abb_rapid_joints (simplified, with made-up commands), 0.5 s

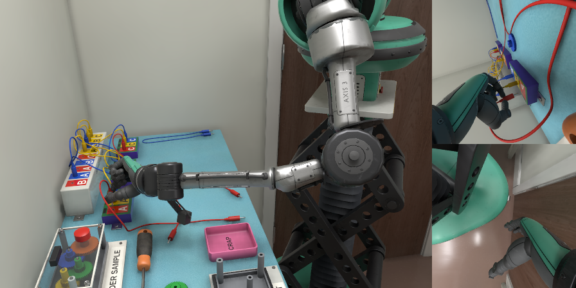R joints -3 21 -69 34 20 -20 51, -21 -271 450, -68 -6 -73, 73 -6 -68, 96, tips 15 -12 123, 21 106 124, 4 106 125, -13 107 122, -28 104 102. L joints -23 27 21 99 97 -32 -145, 443 430 873, 83 36 -42, -42 91 -3, 1, tips 18 -35 106, 19 -57 108, 7 -44 65, -10 -42 58, -21 -41 53. Torso joints 350. Base. Camera -103 953 1319, 40 -81 -42, -90 -43 -3
T_ROB_R: MoveAbsJ [-3.1,21.1,-68.5,33.7,20.4,-19.7,50.7], v10, fine, tool0;
T_ROB_R: g_MoveTo 96.0;
T_ROB_R: Set_thumb [15.0,-12.1,123.1];
T_ROB_R: Set_index [21.1,105.7,124.2];
T_ROB_R: Set_middle [4.0,106.4,125.3];
T_ROB_R: Set_ring [-12.5,106.7,121.6];
T_ROB_R: Set_little [-28.2,104.4,102.2];
T_ROB_L: MoveAbsJ [-23.4,26.6,21.3,99.4,97.4,-31.6,-144.6], v10, fine, tool0;
T_ROB_L: g_MoveTo 0.9;
T_ROB_L: Set_thumb [18.3,-34.5,106.2];
T_ROB_L: Set_index [18.9,-56.6,107.8];
T_ROB_L: Set_middle [6.6,-44.2,65.2];
T_ROB_L: Set_ring [-10.0,-41.9,58.2];
T_ROB_L: Set_little [-21.3,-40.7,52.8];
Set_torso [349.7];
Set_base [0.0,0.0,0.0];

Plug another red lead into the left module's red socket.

T_ROB_R: Set_thumb [14.9,-12.0,123.1];
T_ROB_R: Set_index [21.1,105.6,124.3];
T_ROB_R: Set_middle [3.9,106.3,125.3];
T_ROB_R: Set_ring [-12.6,106.7,121.6];
T_ROB_L: MoveAbsJ [-23.3,26.1,21.5,98.7,98.1,-32.1,-146.0], v10, fine, tool0;
T_ROB_L: g_MoveTo 0.0;
T_ROB_L: Set_thumb [19.0,-37.4,104.8];
T_ROB_L: Set_index [19.5,-53.5,106.0];
T_ROB_L: Set_middle [6.6,-44.2,65.3];
T_ROB_L: Set_ring [-10.1,-41.9,58.1];
T_ROB_L: Set_little [-21.0,-41.0,52.1];
